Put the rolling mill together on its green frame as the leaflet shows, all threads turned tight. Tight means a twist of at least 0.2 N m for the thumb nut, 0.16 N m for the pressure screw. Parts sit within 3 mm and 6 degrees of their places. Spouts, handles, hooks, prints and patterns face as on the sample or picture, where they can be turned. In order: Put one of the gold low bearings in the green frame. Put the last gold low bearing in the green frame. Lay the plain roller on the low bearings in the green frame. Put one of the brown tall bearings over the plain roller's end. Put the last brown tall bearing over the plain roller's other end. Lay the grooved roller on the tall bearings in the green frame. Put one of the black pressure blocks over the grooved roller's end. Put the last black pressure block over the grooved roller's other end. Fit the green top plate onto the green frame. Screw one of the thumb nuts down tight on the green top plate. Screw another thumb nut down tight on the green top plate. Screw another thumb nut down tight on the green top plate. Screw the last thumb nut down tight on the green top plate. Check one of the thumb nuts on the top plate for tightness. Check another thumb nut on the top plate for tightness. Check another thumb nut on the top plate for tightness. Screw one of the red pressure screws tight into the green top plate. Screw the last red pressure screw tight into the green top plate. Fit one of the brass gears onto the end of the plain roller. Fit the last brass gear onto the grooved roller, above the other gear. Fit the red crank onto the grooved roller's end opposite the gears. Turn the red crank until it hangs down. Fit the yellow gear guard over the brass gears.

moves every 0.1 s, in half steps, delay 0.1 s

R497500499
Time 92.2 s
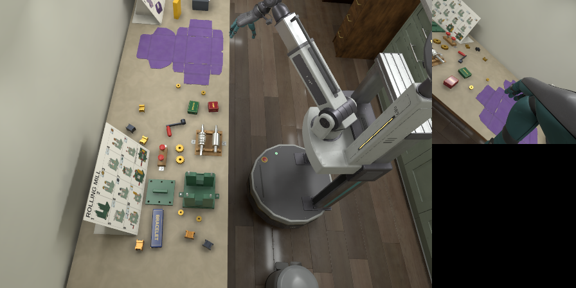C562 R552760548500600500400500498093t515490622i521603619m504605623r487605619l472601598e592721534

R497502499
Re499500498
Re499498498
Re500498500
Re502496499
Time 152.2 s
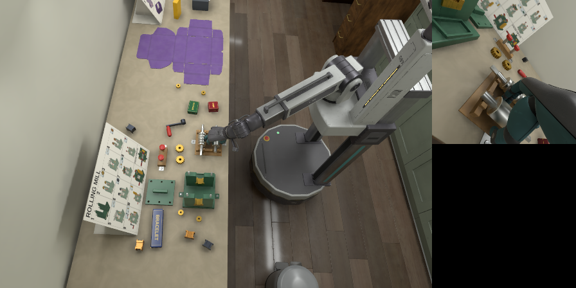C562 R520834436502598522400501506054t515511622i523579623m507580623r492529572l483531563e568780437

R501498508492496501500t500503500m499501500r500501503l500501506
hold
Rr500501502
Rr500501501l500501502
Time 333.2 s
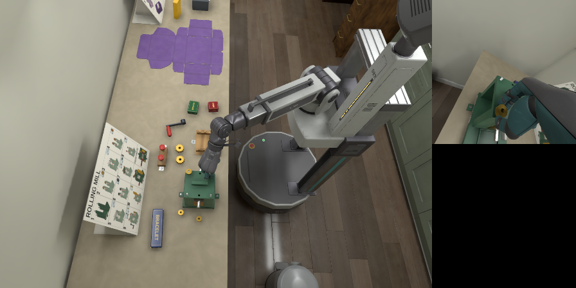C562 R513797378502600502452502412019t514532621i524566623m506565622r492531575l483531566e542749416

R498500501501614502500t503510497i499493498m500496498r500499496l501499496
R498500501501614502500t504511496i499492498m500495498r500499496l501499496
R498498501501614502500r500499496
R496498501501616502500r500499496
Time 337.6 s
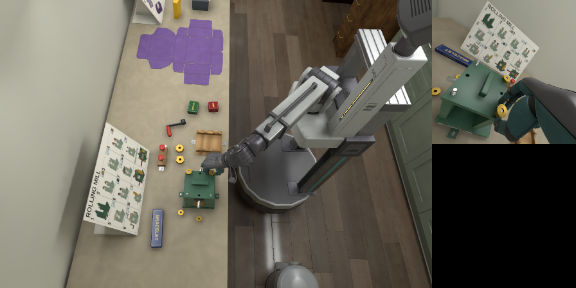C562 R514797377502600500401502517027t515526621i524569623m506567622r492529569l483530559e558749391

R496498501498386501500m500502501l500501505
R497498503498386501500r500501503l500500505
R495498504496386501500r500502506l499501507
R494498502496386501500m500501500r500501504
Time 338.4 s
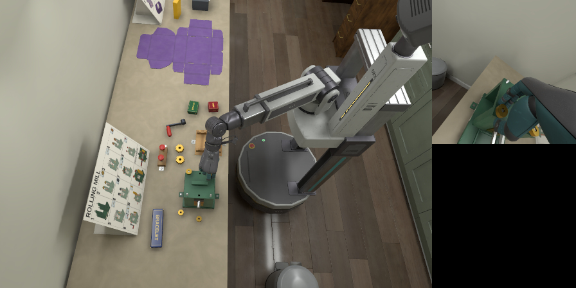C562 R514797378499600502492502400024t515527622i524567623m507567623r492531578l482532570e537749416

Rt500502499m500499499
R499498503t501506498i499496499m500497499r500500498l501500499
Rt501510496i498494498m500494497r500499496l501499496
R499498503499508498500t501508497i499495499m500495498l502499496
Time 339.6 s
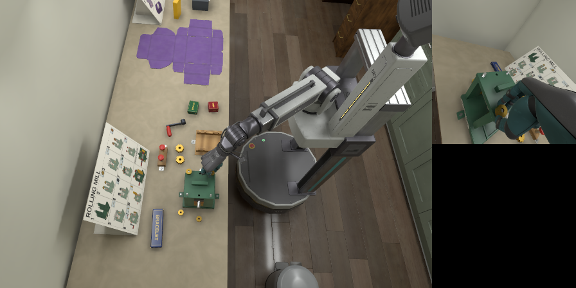C562 R514797377502600500410502457017t514532621i525564623m506564623r492529568l484530559e554749410

R496500501503616501500r500500496l500501499
R497500503502616499500l500501499
R497500503502614499500
R497500503502614499500t501508498i499495499m500496499
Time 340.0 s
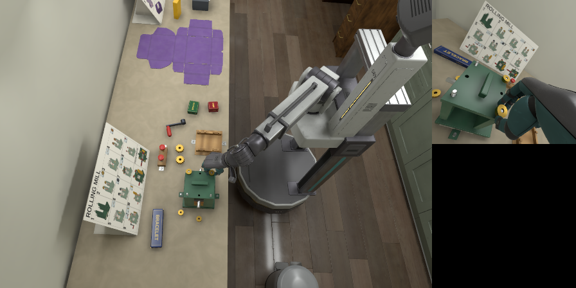C562 R513797377501600498408502538018t515531621i524563623m506564622r492528565l483531557e558749392

R497500503504614499500t500503499i500498500m500499500r499500500
R497498503504600499500t500501500i500501500m500501500r500500501
R497500503501522497500t500500499i500501500m500502500
R497500503499438498500t501500500i500501500
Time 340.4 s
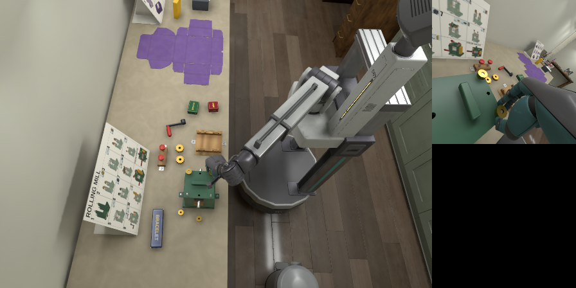C562 R513797377500600499456501590020t514529622i524564623m506564623r492528566l483531557e547749374

R499500503500394500500i500502500m500502500
R501498502500384500500t500499500i500504500m500503500
R501498502500384500500t499498499m500504500
R498498501498384501500i500503500r500500501l500500502
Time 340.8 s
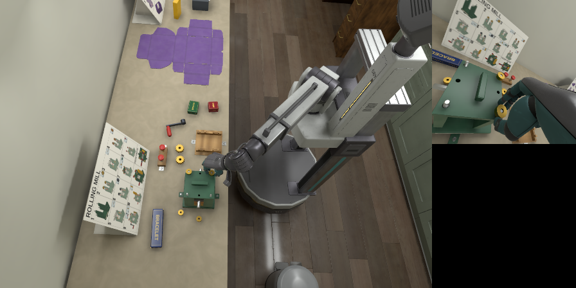C562 R514797377502600500407502538025t515527622i524567623m506567623r492528566l483531557e556749386

R496500501496384501500t500499500r500500504
R497498503497384503500t500499501i499502500r500500505l500500509
R497496503497384503500r499502508l499501507
R496496501496386501500t501501500i500497500m500499500r499503508l499502510
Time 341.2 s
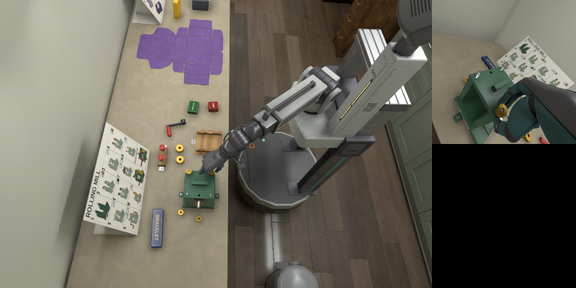C562 R514797377502600502410502456029t514525622i524570623m506569623r492528571l483531563e557749406

R496498501496386501500t501505500i500494500m500496500
R496498501496384501500t500506500i500493500
R496496501497384499500t500505500m500496500
R494496502497400499500t500500499m499500500
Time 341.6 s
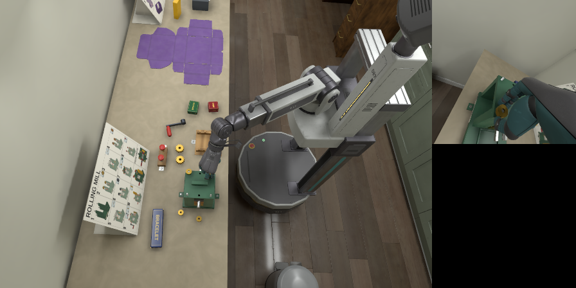C562 R514797377500600502472502404021t515530622i524565623m506567623r491531578l482532570e542749416

R495498504497478499500t500504498i499496499m500497499r500500499l501500500
R497500503497560499500t501510497i499494499m500495498r500499496l501499497
R499500503498604501500t501511497l502499496
R499498503500612500500t501508498r500499496l502499496
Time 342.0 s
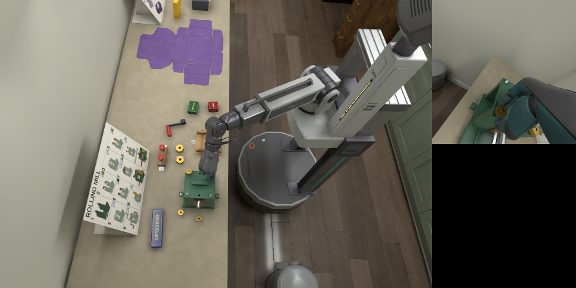C562 R513797377501600502470502404018t515531621i524564623m506566623r491531576l482532568e537749416

R499500503500614500500t501509497i499493498m500495498r500499496l502499496
R497500503501614502500t502510497m500494498r500499496l501499496
R497500503501614502500i498492498r500499496l501499496
R496500501501614502500r500499496l501500496
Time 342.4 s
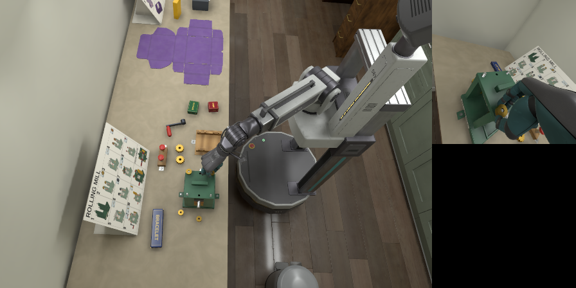C562 R514797377502600501410502457018t515532621i525564623m506565622r492530572l484530563e554749410

R496500501501614502500r500499496
R497500503502614499500r500499496l500500498
R497500503502614499500r500499496l500500498
R497500503502614499500t501508498i499494499m500496499r500500497
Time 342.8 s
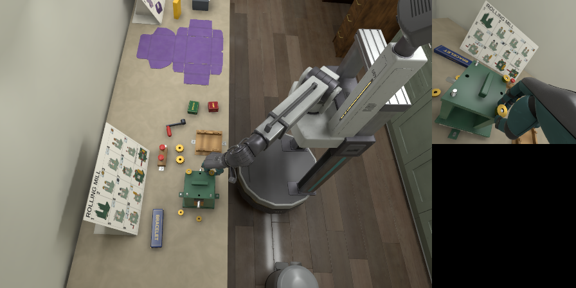C562 R514797377502600499408502538018t515531621i524564623m506564622r492528568l484530559e558749391

R497500503502614499500t501503499i500498500m500499500r500501500l500500501
R497500503502600499500t500501500i500501500m500501500r500501502
R497502503501522497500t501500500i500501500m500502500r500500502
R497502503499438498500i500502500m500503500
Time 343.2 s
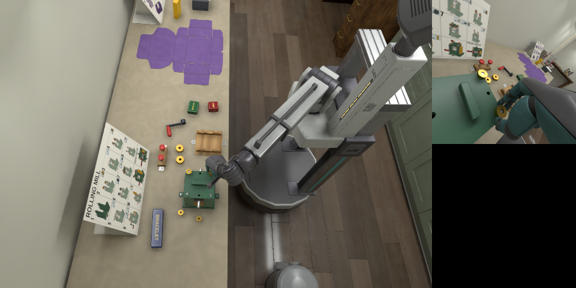C562 R513797377500600499456501590020t514529622i524564623m506564622r492529568l483530559e547749374

R499500504500394500500t502500499i500502500
R499498503500386500500t500499499i500504500m500504500
R498500501498384501500t500499499m500502500
R498500501498382501500
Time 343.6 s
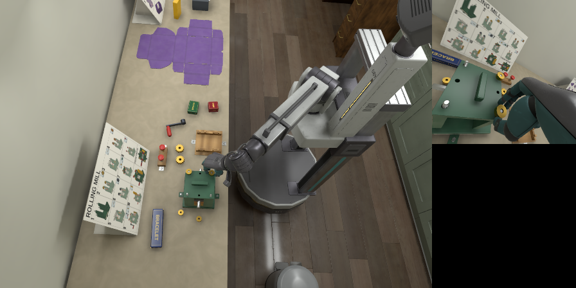C562 R513797378502600501408501538026t516527622i524567623m506568622r492529569l483530559e556749386

R499498503496382501500t500499500i500502500r500501503l500500502
R499498503496384501500m500501501r499502505l500501505
R499498503496384501500t499499501i499501500r499502506l499501507
R496496501496384501500r499501505l499501507
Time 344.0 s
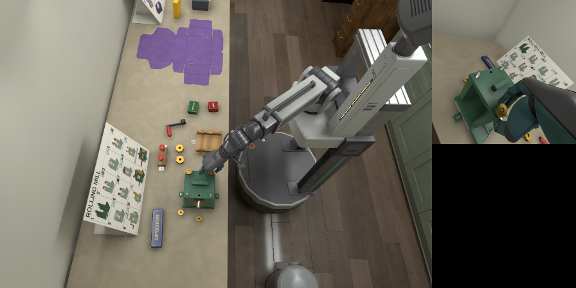C562 R514798378502600502410503456028t516526621i524570623m506569623r492530573l483531562e557749405

R494496502496386501500t500499500m500502500l499501505
R494498502496386499500t500502500i500497500m500498500r500501502l500502505
R496498501496384499500t500505500i500493500m500495500
R496496501496392499500
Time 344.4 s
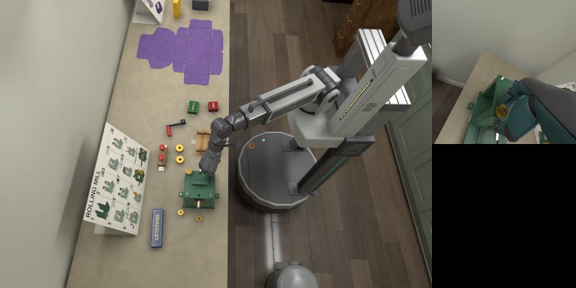C562 R514798378501600503472503404027t515527622i524568623m506568623r491531578l482532569e542749416

R496496501496430499500t500505500i500498500m500499500
Rt500501499i500498499m500498499l500500501
Rt500506498i499495499m500496499r500499498l500499500
Rt501510497i499492499m500493498r500499496l501499496
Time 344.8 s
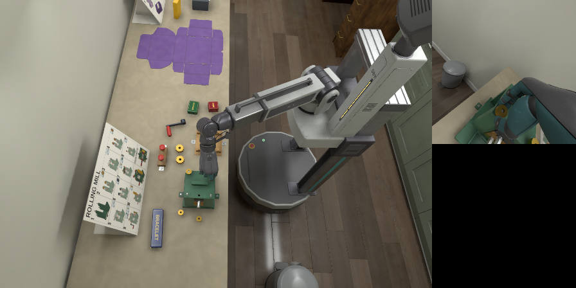C562 R513797377500600502513502401020t515530622i524565623m506566623r491532578l482532570e528749415

Rt501515495i499490498m500491497
Rt503524489i498486496m499487494r500499496l502499496
R499498503500506500500t503528487i497484495m499485493r500499496l501499496
R499498503500542500500t503528487i497483495m499484493r500499496
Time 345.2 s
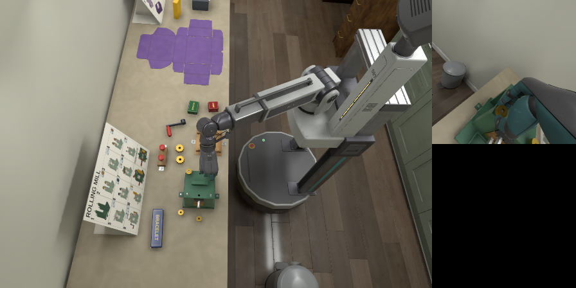C562 R513797377500600501512501401016t516532621i524563623m506565623r491531575l483531565e528749415

R498498501500580500500r500499496l501500496
R498498501500600500500r500499496l501500496
R498498501500596500500t506528486i497485495r500499496
R498498501498562501500t508525489i497487496m499485494r500499496l500500497
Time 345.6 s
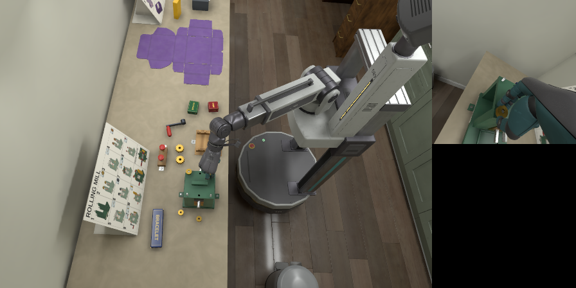C562 R514797377501600502457502410015t511533621i525561623m506565623r492529570l484531560e541749416

Rt509520492i497491497m499488495r500500496
Rt511523490i497490497m499486494r500500496
Rt512526488i497488496m500485493r500500496
Rt510521491i497490497m500488495r500500497
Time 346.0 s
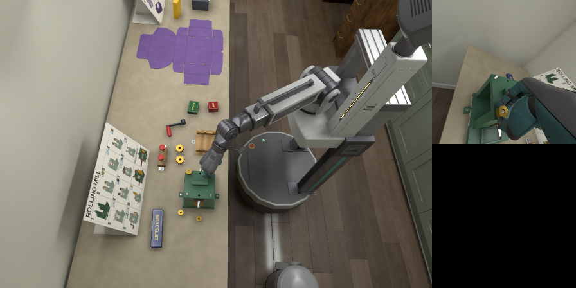C562 R514797377501600501441501419015t510533621i525560622m506565623r492529566l483531557e548749415

R497496503t503507498i499497499m500496499r500501500
R497496503500502500500t499500500i500501500m499500500r500500501
Rt500499500m500501500r500500501
R498496501t500499500i499500500
R498490501i499500500m500501500
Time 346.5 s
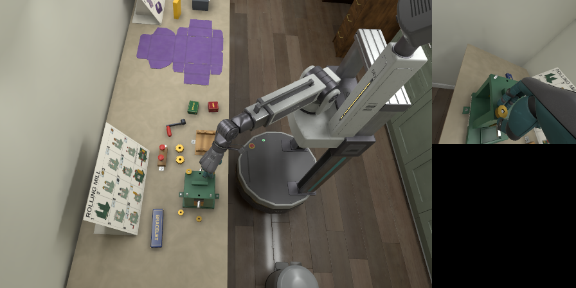C562 R514797377501600501440501420019t509531621i525563623m506566623r492529567l483531557e548749415

R500480500t500497500i500502500m500503500
R508460493t502493500i500506500m500506500r500500503l500500503
R518444479t504497500i499503500m500501500l500499505
R538448456t504497500i499505500m500503500r500500503l499501508
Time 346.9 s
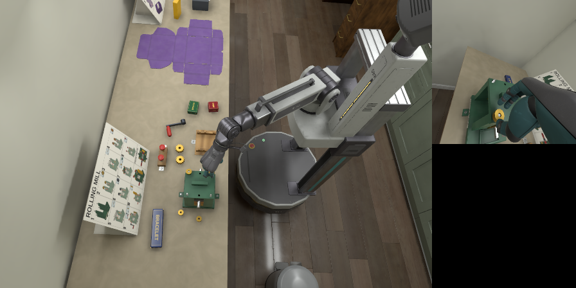C562 R515791376501600501441501420028t510526621i525567623m506570623r492529569l483530559e548745414

R557464435t503496500i499507500m500505500r500501503l499501505
R565478424t502495501m500505500r500501503l500501504
R567488423i500503500m500502500r500501503l500502504
R554492440t501499500r499501503l500502504
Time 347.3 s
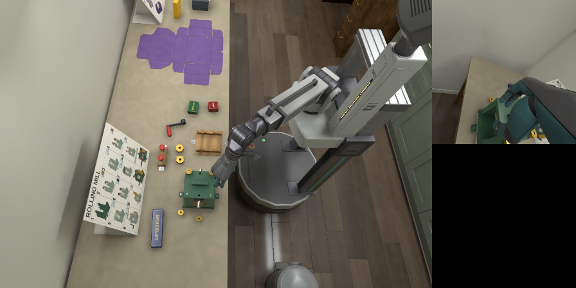C562 R527784361500600501440501420038t514522622i524574623m506575623r492530573l482531565e557738404

R537496458t501500500r499501503l500501502
R517498482r500501503l500500502
Rr500501502l500500502
hold
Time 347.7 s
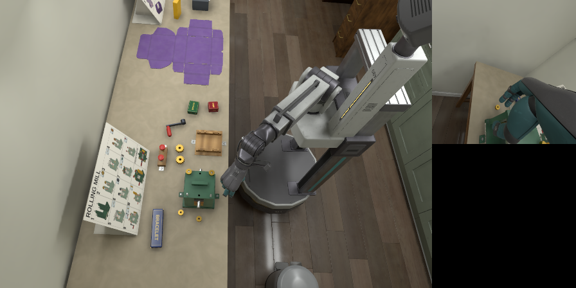C562 R534783353500600501441501420038t515521622i524574623m506574623r491531577l482532568e564738395

Rl500500502
R496500501
B506499500
B516497500
B528494500
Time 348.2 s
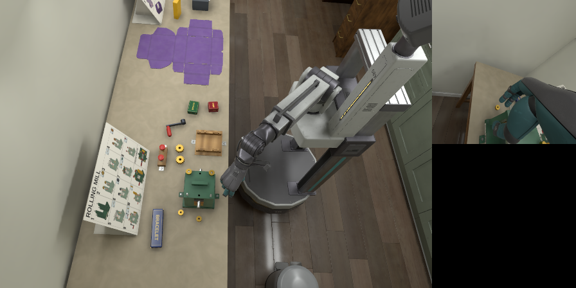C562 R534783353500600501441501420038t515521622i524574623m506574623r491532578l482532570e563738396

B539492500
B548490500
B555489501
B561488501
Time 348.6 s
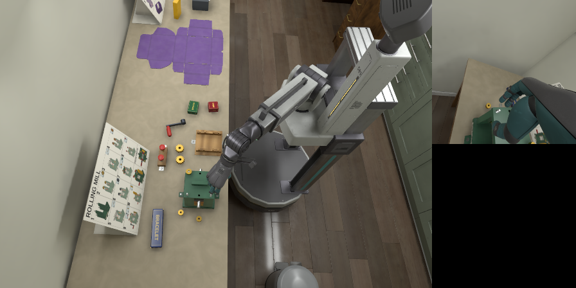C562 R518783356501600501441501420038t515521622i524574623m506574623r491532578l482532570e547738399

B564487500
B565486500
B563487500
B559488500
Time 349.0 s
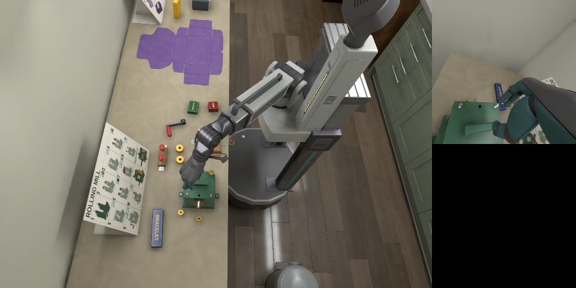C562 R491783361501600501441501419038t515521622i524574623m506574623r491532578l482532570e521738403

B553489500
B545490501
B536493501
B525495500
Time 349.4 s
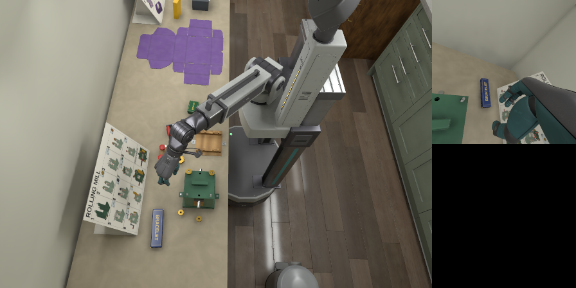C562 R468783365501600501441501419038t515521622i524574623m506574623r491532578l482532570e499738407

B513498500
hold
hold
hold
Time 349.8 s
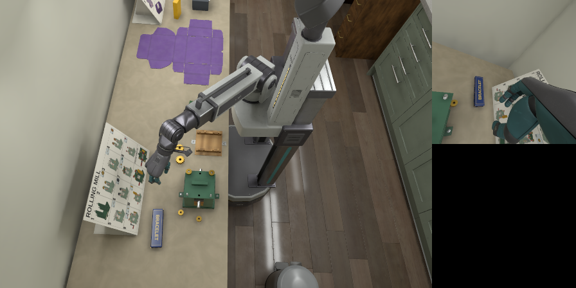C562 R461783366501600501441501419038t515521622i524574623m506574623r491532578l482532570e492738408

hold
hold
hold
hold
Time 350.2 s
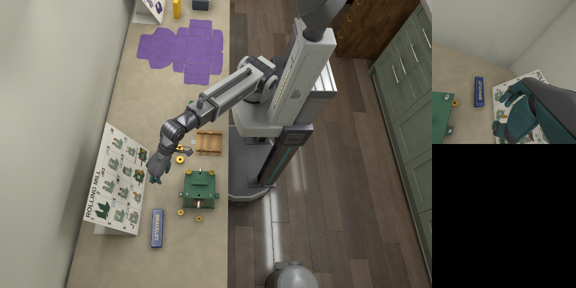C562 R462783366501600501441501419038t515521622i524574623m506574623r491532578l482532570e492738409

R501500497503494501500
R506502492504488501500
R512504486509478501500
R515506480513470502500
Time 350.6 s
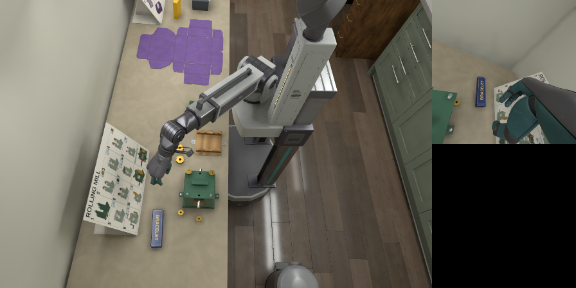C562 R463783365500600503446503416038t515521622i524574623m506574623r491532578l482532570e492738407

R517508475514466504500
R519510475513464502500
R518510477513464500500
R518512479513464500500
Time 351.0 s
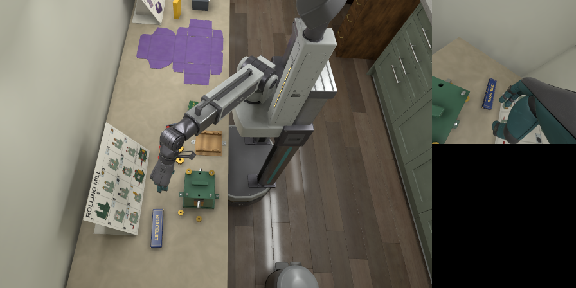C562 R467785360496599513468511406038t515521622i524574623m506574623r491532578l482532570e491737400

R518514479513464500500
R517516480513464500500
R515518480511464501500
R515520480510462499500
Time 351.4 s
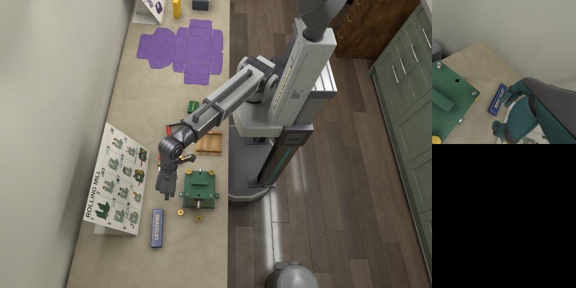C562 R471789355491597521494520402038t515521622i524574623m506574623r491532578l482532570e489738392

R515520482510462499500
R513522483508462498500
R514524485506462498500
R514524485506464498500
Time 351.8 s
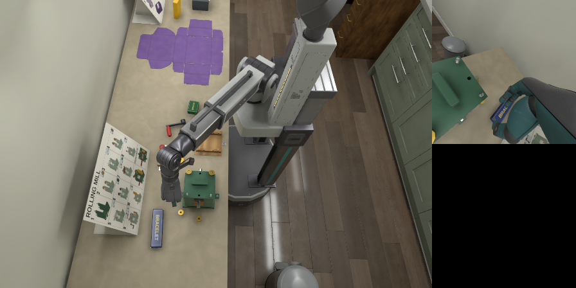C562 R474793351485596524522527406038t515521622i524574623m506574623r491532578l482532570e487740385

R515526487501464502500
R513528487496464506500
R511530490492464507500
R510532492490464508500
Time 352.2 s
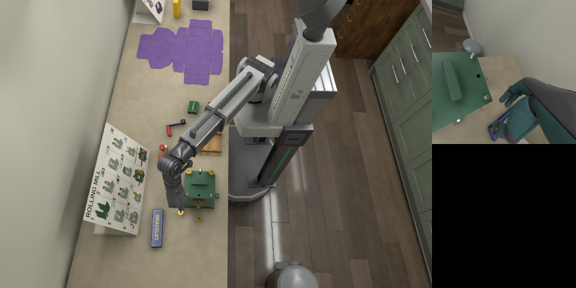C562 R477799348477595519546528415038t515521622i524574623m506574623r491532578l482532570e488745380

R508534493491464505500
R508536493494464502500
R506534494500462500500
R505532496503462497500
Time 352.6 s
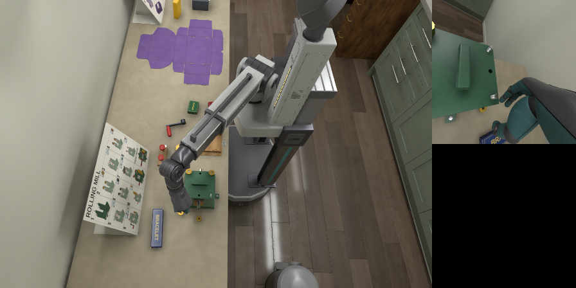C562 R479807345470595507566526429038t515521622i524574623m506574623r491532578l482532570e488752380

R501530497506464492500
R501530497507464489500
R499528498509464489500
R497526499508466487500
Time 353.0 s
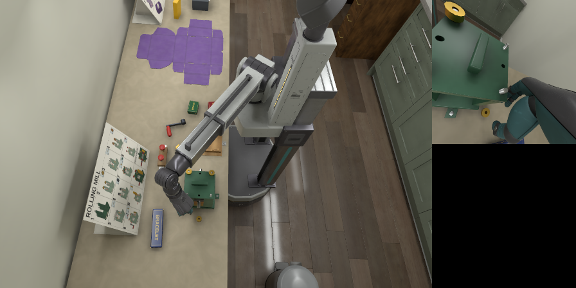C562 R481814344474596503584524451038t515521622i524574623m506574623r491532578l482532570e484758374

R496524499510466484500
R497524499511466482500
R497524499508468480500
R496526501505468482500
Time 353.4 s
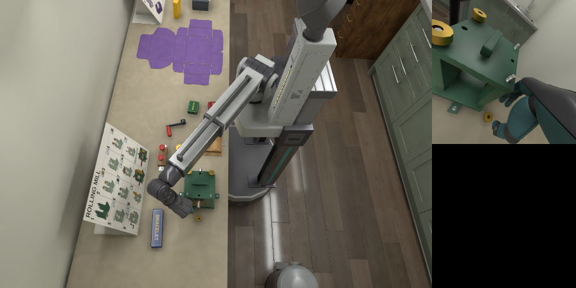C562 R481819343485599504596516476038t515521622i524574623m506574623r491532578l482532570e477763366

R494528502499468484500
R496528501495470485500
R497524503494478487500
R497516503495484491500
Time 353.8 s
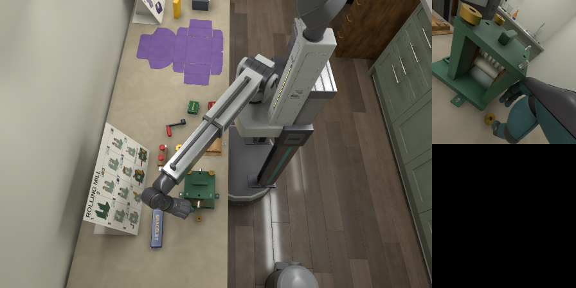C562 R481825343496600501600504498038t515521622i524574623m506574623r491532578l482532570e471771360

R499506503498492494500
hold
hold
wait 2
R494506502
